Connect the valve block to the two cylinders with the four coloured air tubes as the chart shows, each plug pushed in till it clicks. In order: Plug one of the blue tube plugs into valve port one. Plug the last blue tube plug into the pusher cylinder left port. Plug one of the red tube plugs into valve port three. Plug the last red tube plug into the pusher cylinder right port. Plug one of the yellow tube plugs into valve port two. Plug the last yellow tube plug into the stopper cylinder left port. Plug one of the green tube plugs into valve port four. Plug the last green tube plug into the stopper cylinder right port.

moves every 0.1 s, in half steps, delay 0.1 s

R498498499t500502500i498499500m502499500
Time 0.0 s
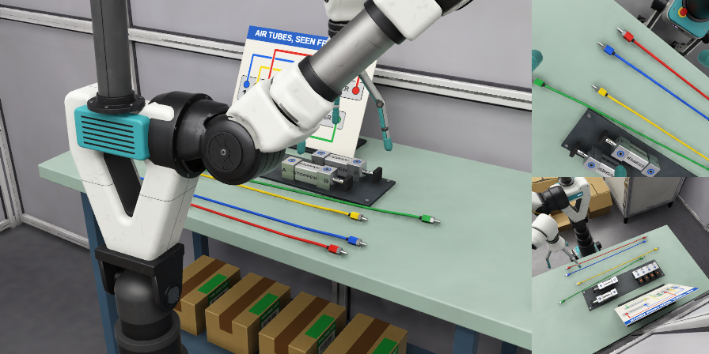C526 R532635555500600500411500546175t500404700i583548700m417548700e554540472

Rt500505500i494497501m506497501
Rt500523505i478488506m522488506
Rt500525506i478488506m522488506
Rt500525504i479487504m521487504
Rt500525502i478487502m522487502
Rt500525501i478487501m522487501
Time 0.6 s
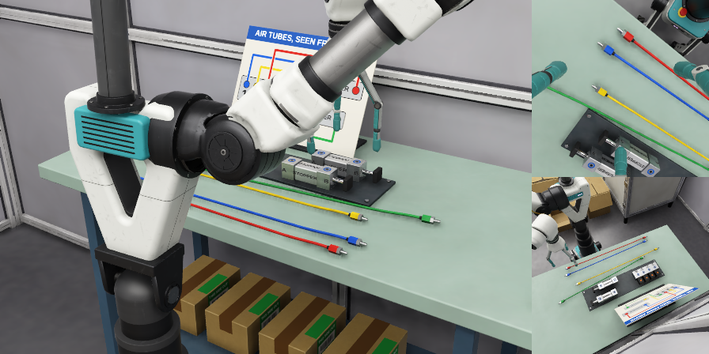C526 R532635555500600500411500546117t500435705i556533706m444533706e555540472

Rt500525500i478488500m522488500
Rt500521498i479488498m521488498
Rt500515497i480488497m520488497
Rt500511496i484490496m516490496
Rt500510496i488493496m512493496
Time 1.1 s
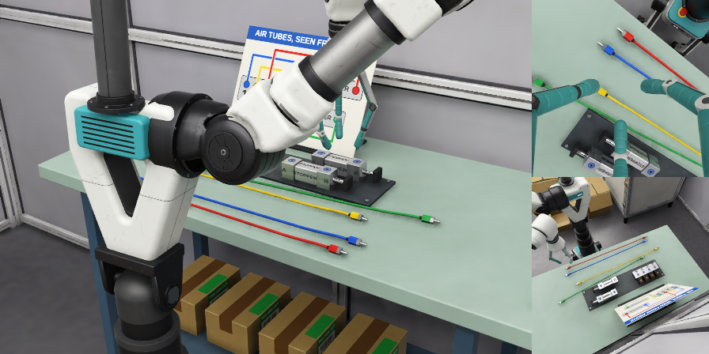C526 R532635555500600500411500546040t500471704i521512704m479512704e554540472

Rt500508497i492496496m508496496
hold
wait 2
R496496499
R494496500
hold
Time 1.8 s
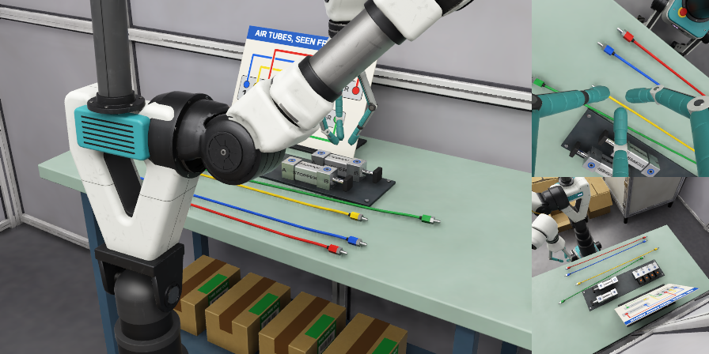C526 R532635555500600500411500546018t500480700i511507700m489507700e554540472

hold
hold
hold
R495494497e498496494
R495484497e488476493
R495470497e477454492
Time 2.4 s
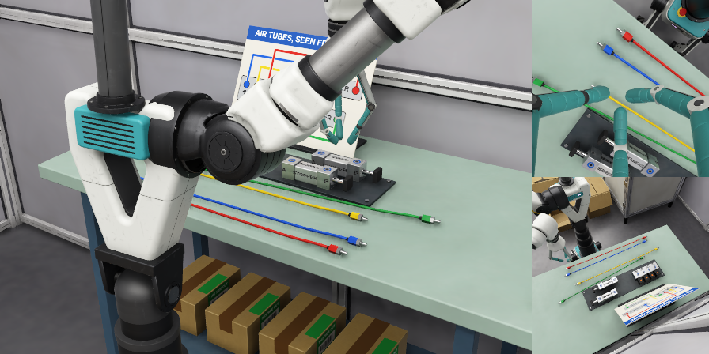C526 R532634555500600500411500546018t500480700i511507700m489507700e553538472

R495456497e473438494
R496444499e471430494
R498436499e470426492
R498438501e475432493
R498444501e482440495
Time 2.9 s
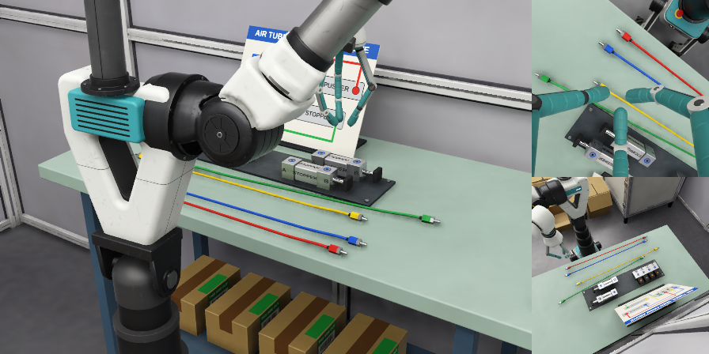C526 R531622555500600500411500547018t500480700i511507700m489507700e546522471

R498452499e489446497
R498452499e491446497
R498454499e491444499
R496450501e489442499
R496450501e489442499
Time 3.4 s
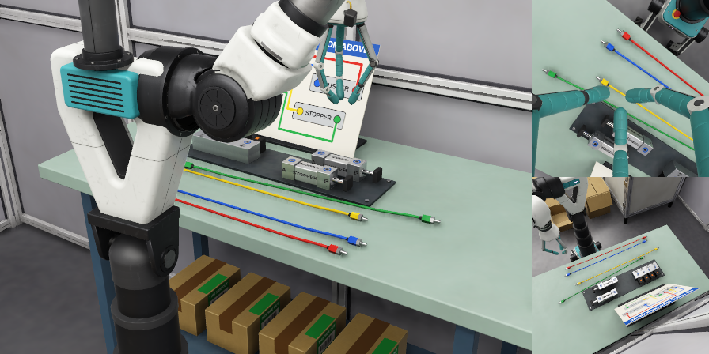C526 R531612555500600500411500546018t500480700i511507700m489507700e542508472

R498448501e491444497
R498448499e491444497
R498450499e491444499
R496450499e491444499
R496450499e493446498
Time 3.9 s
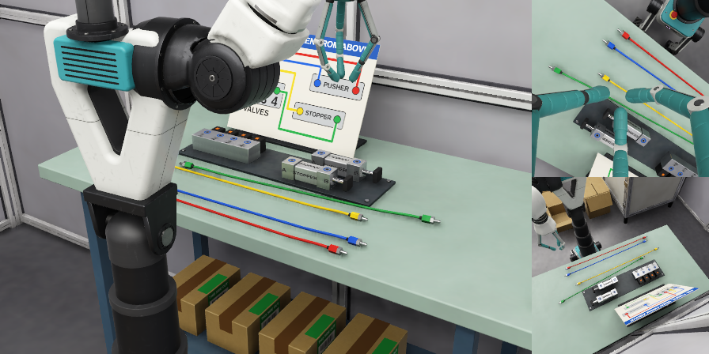C526 R532601555499600500412500547018t500480700i511507700m489507700e539495472

R496450499e498450499
R498452499e501452498
R498458499e506454500
R498468499e509462501
hold
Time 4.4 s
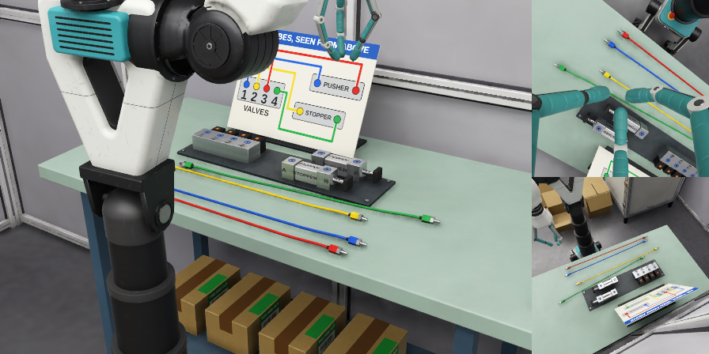C526 R532591555500600500411500546018t500480700i511507700m489507700e538483473

R496492499
hold
hold
hold
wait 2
B500505500
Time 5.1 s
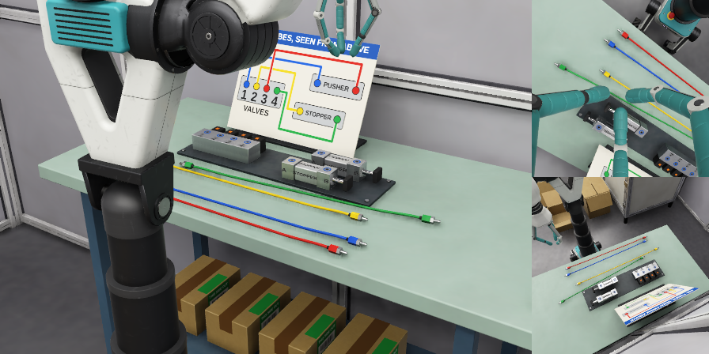C526 R532590555500600500411500546018t500480700i511507700m489507700e538482473

B500514500
B499525500
B498535500
B498545499
B499552499
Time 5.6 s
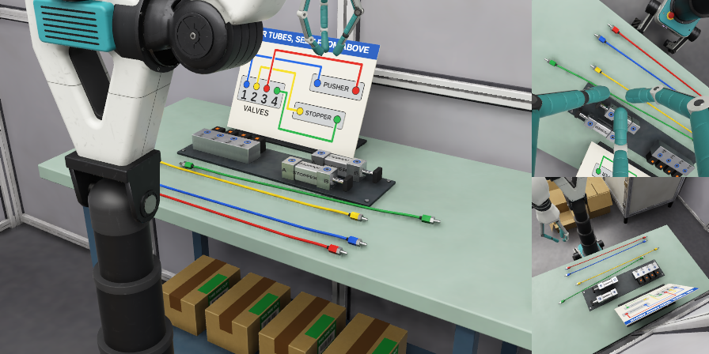C526 R519591561499600500411499547018t500480700i511507700m489507700e523481481

B499558500
B498562500
B497564499
B498565499
B498564500
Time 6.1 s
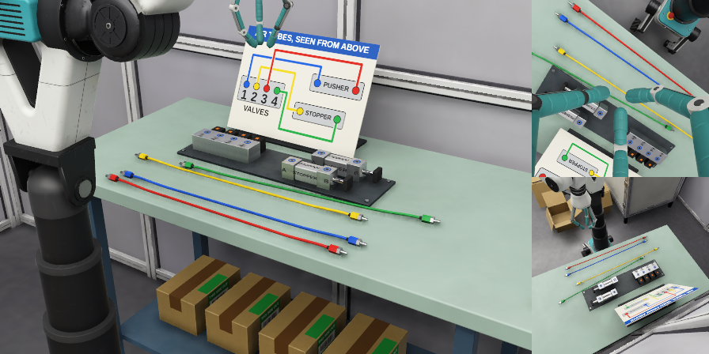C526 R486590577500600500412500547018t500480700i511507700m489507700e493482495

B498562500
B498558499
B498553499
B498545500
B499536500
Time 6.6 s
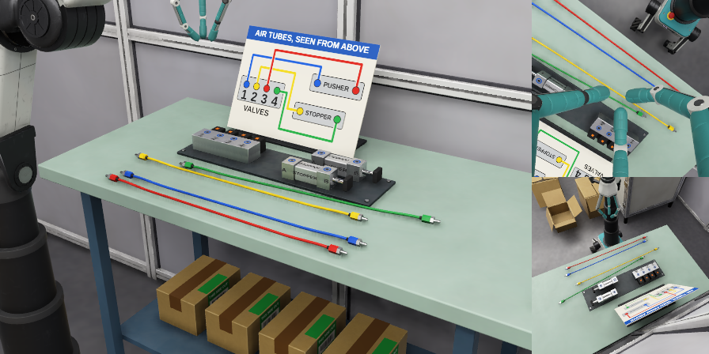C526 R459590590500600500412500547018t500480700i511507700m489507700e466482507

B500526500
B500516500
hold
hold
hold
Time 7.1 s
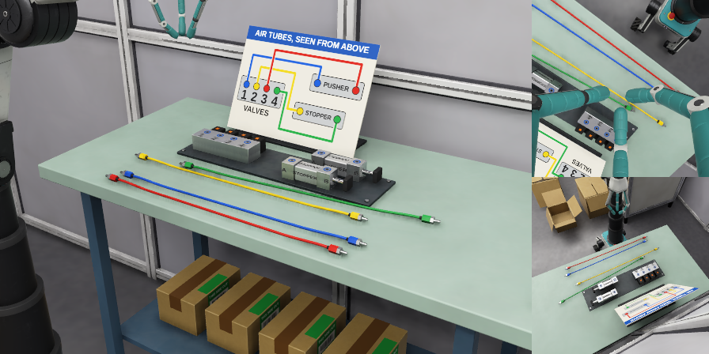C526 R452590594500600500412500547018t500480700i511507700m489507700e460483510

hold
hold
hold
R489496504
hold
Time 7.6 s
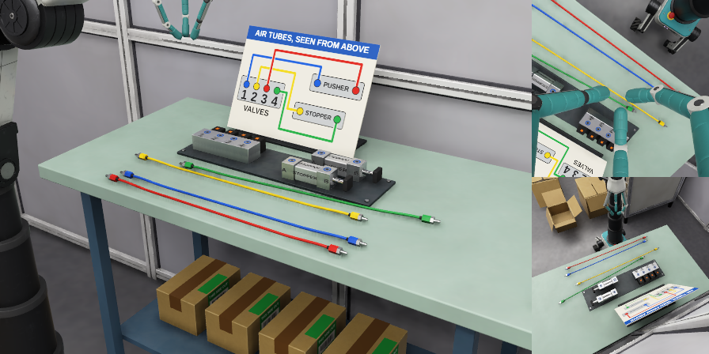C526 R453590593499600500412500547018t500480700i511507700m489507700e459482511

hold
hold
hold
R496498499
R493502498501504504500
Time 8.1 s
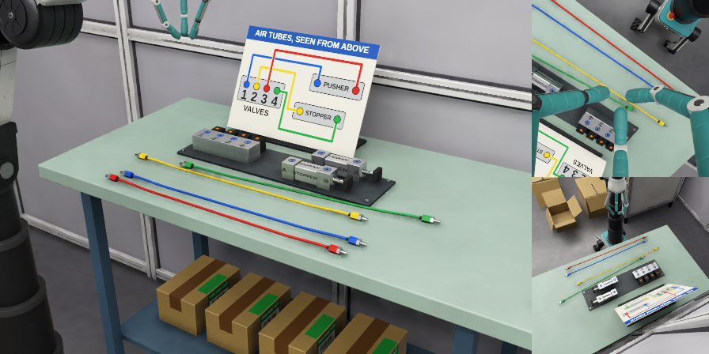C526 R453590593500600500412500547018t500480700i511507700m489507700e459482511

R489506499504510511500
R485512498507516521500e530524476
R479518498510522531500e540534468
R473520502511530541500e549546462
R470522505513538548500e559558454
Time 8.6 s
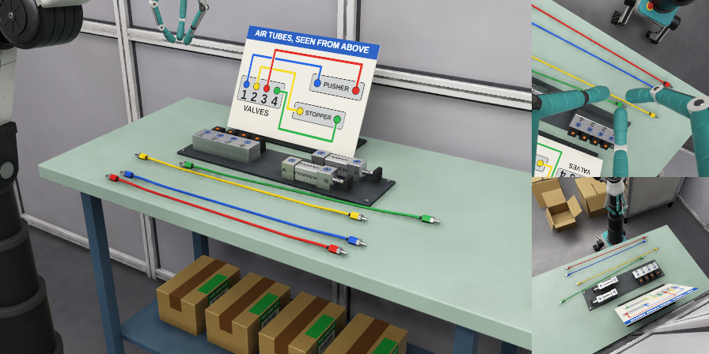C526 R448593594482598506420482558018t500480700i511507700m489507700e465487507

R468522510513546555500e565570448
R469522516513552563500e570584442
R471522522511558568500e571598440
R477522528509564575500e571612438
R485524532504568579500e566622437
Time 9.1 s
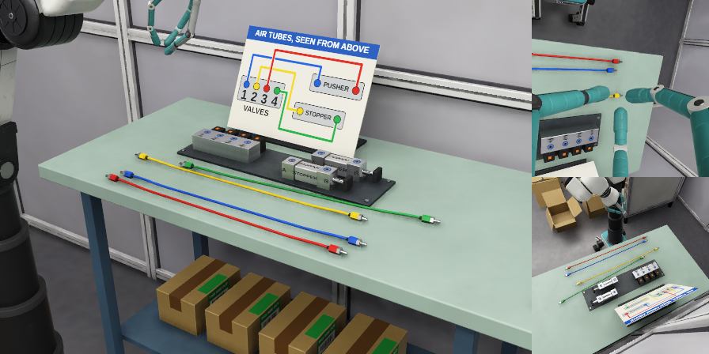C526 R440597599445578529467448579018t500480700i511507700m489507700e480505495

R494530533498570580500e561632439
R499540532492570582500e553642442
R503552530486570584500e544648446
R502568527480568584500e534652449
R496580522474564584500e524648455
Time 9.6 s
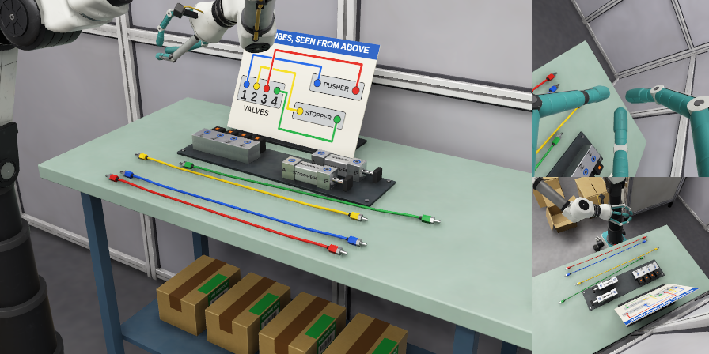C526 R440605609431540560545459579018t500480700i511507700m489507700e491535484

R486592517469558581500e513644462
R472600511464550578500e504638474
R460604506462542573500e498628480
R448600500460534567500e491616486
R438594496462526560500e488600489
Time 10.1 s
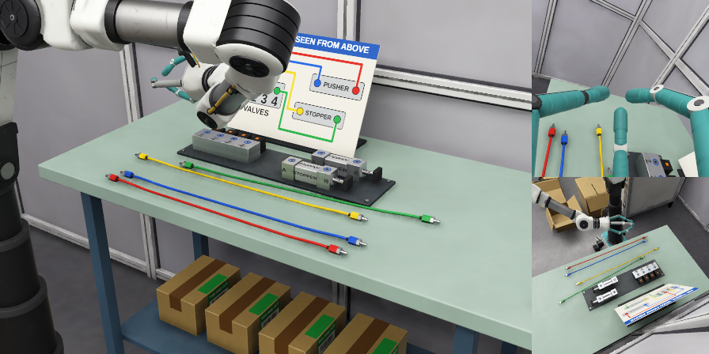C526 R435626612439519577580518558018t500480700i511507700m489507700e492567478

R432584492464520553500
R432570492468514546500
R438556490474510537500
R449540491479506527500e492536500
R462524493487504519500
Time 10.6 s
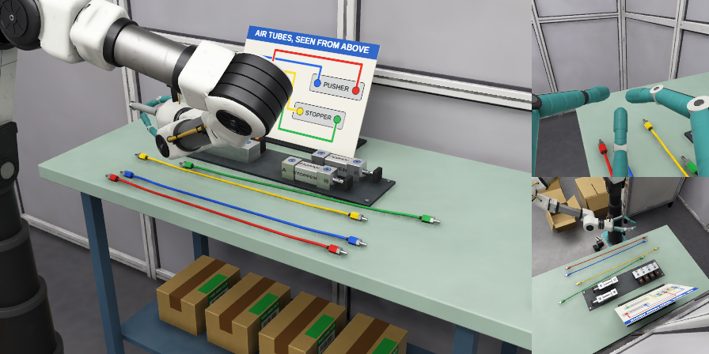C526 R422641610442516580572557540018t500480700i511507700m489507700e489585477

R480512496492502509500
hold
hold
hold
R496496499
R496498501
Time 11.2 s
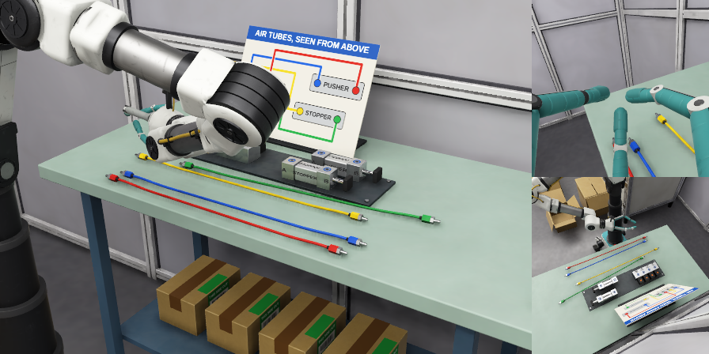C526 R419643610442517580570561538018t500480700i511507700m489507700e488587477

R497502505497500499500
R500508513496502499500
R501516523493504498500
R502524533488508495500
R504528541486510494500
